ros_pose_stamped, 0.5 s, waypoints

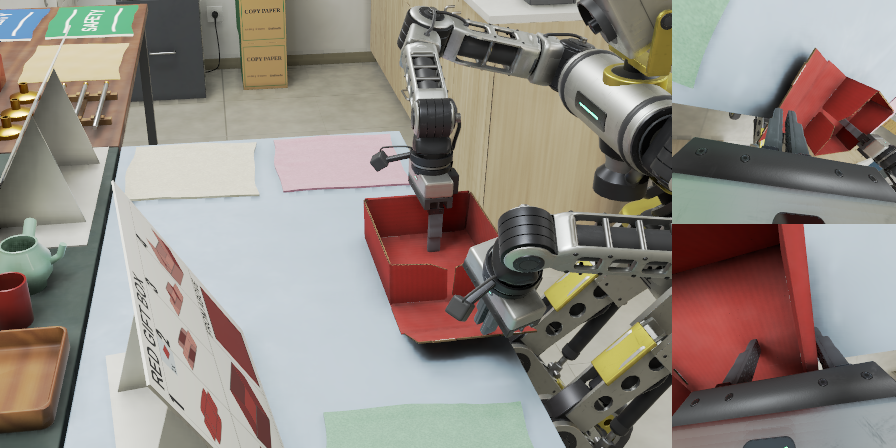R 392 37 14, 0 1 -100, 0 -100 -1, 69. L 403 378 68, 0 -49 -87, 29 -84 47, 6. Base. Camera 753 1302 739, -14 -87 -48, -99 16 -1
right_pose: {position: {x: 0.3923, y: 0.0371, z: 0.0144}, orientation: {x: -1.000, y: -0.002, z: 0.000, w: 0.004}}
right_gripper: {position: 0.0693}
left_pose: {position: {x: 0.4027, y: 0.3785, z: 0.0684}, orientation: {x: 0.957, y: 0.139, z: -0.036, w: 0.251}}
left_gripper: {position: 0.0061}
base: {forward: 0.0000, left: 0.0000, turn_left: 0.000}

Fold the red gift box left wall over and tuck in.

right_pose: {position: {x: 0.3918, y: 0.0367, z: 0.0056}, orientation: {x: -1.000, y: -0.002, z: 0.002, w: -0.007}}
right_gripper: {position: 0.0699}
left_pose: {position: {x: 0.4027, y: 0.3938, z: 0.0575}, orientation: {x: 0.966, y: 0.032, z: -0.009, w: 0.257}}
left_gripper: {position: 0.0001}
